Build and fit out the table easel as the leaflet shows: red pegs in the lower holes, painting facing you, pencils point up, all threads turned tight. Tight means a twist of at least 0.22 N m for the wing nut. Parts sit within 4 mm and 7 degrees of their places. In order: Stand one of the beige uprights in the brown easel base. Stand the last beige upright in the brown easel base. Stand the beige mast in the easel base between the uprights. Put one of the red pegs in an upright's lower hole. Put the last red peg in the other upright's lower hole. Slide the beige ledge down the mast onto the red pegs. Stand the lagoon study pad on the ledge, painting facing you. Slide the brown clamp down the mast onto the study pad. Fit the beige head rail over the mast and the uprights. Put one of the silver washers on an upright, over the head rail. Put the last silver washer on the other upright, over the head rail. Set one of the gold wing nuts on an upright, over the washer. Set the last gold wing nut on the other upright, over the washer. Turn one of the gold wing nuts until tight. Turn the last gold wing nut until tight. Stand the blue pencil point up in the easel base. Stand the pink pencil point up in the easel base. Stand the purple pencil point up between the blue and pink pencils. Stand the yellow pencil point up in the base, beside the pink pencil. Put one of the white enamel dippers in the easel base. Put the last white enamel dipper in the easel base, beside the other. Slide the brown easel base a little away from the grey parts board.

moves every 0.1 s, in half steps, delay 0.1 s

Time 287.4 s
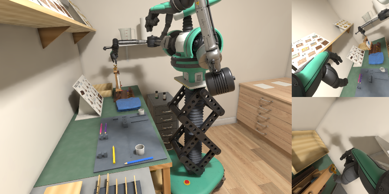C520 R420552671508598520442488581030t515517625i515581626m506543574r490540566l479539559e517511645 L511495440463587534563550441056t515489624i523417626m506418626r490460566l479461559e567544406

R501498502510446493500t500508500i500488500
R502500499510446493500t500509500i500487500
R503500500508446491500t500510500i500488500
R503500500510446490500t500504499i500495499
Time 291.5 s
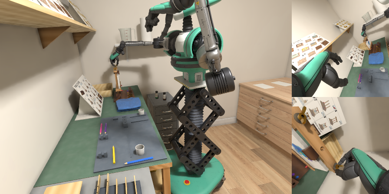C520 R420559670498588548403510478006t515532625i515562626m506544575r490540566l479539559e529515651 L511495440463587534563550441056t515489624i523417626m506418626r490460566l479461559e567544406

R507500502505440516500
R507494502509444498500
R503482500512456489500
R499474498506466491500
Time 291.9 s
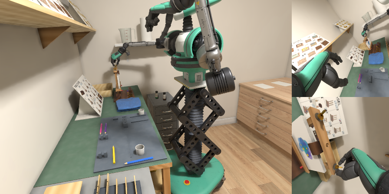C520 R421558670477585546417507445006t515532625i515562626m506544574r490540566l479539559e533516652 L512495440463587534563550441056t515489624i523417626m506418626r490460566l479461559e567544406

R500474500500476497500
R501482502499486498500
R502490503500492500500
R501492502500492500500
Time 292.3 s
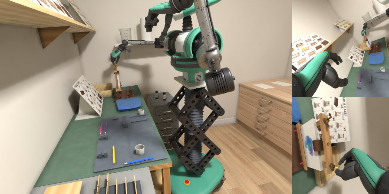C520 R421554670472585544426510433006t515532625i515562626m506544574r490540566l479539559e531515651 L511495440463587534563550441056t515489624i523417626m506418626r490460566l479461559e567544406

hold
hold
hold
hold
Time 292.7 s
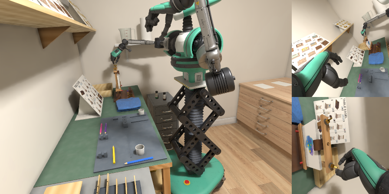C520 R420554670471585543428510431006t515532625i515562626m506544574r490540566l479539559e531515651 L511495440463587534563550441056t515489624i523417626m506418626r490460566l479461559e567544406

hold
R503506500500502500500
R503514500500504500500
R503524500500502500500
R502528499500504500500
